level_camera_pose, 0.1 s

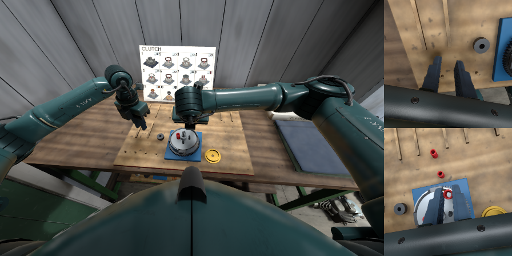R 1 362 351, 4 84 53, 100 -1 -7, 15. L -213 395 358, 1 100 0, 91 -1 -41, 22. Base. Head 0 49. Camera 496, 0 75 66, 100 0 0
R500591338504584553600499493015 L447599339501600500591499459022 B500500500 E500500

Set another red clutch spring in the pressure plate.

R494590335504585553600500493010 L445600340501600500591499459022
